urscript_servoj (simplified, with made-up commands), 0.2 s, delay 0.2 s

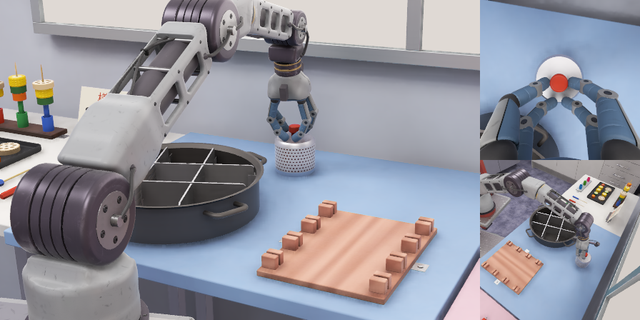R joints 11 60 46 1 62 84, 1063 -149 103, 21 -2 -98, -9 -100 0, 26, tips 19 -22 147, 18 20 147, -18 9 147, -18 -12 146. Torso joints 447. Base. Camera -631 -463 656, 91 24 -34, 24 -97 -3
servoj([0.1903, 1.0477, 0.7986, 0.0206, 1.0872, 1.4613])
rq_move(202)
set_thumb([0.019, -0.022, 0.147])
set_index([0.018, 0.020, 0.147])
set_middle([-0.018, 0.009, 0.147])
set_ring([-0.018, -0.012, 0.146])
set_torso([0.447])
set_base([0.000, 0.000, 0.0000])

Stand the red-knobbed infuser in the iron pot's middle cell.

rq_move(214)
set_thumb([0.019, -0.017, 0.145])
set_index([0.018, 0.012, 0.144])
set_middle([-0.018, -0.002, 0.143])
set_ring([-0.018, 0.000, 0.143])
set_base([0.000, 0.000, -0.0001])
